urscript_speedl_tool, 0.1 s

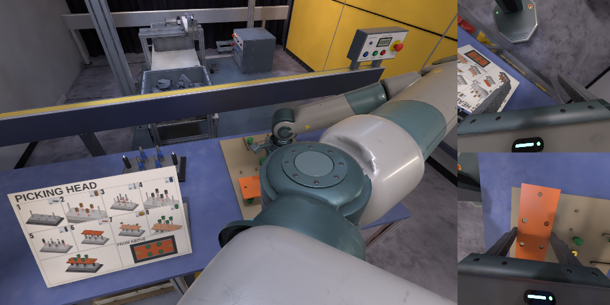R 156 615 470, 0 100 0, -21 0 98, 88. L -467 352 -14, 0 100 0, -46 0 -89, 128. Base. Head -62 45. Camera 719, 0 70 71, 100 0 0

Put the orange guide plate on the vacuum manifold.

speedl(in_tool([0.199, 0.104, -0.035, 0.01, -0.01, 0.06]), a=5) # right
rq_move(101) # right
speedl(in_tool([0.000, 0.000, 0.000, 0.00, 0.00, 0.00]), a=5) # left
rq_move(0) # left
set_base([0.000, 0.000, 0.00])
set_head([0.00, 0.00])
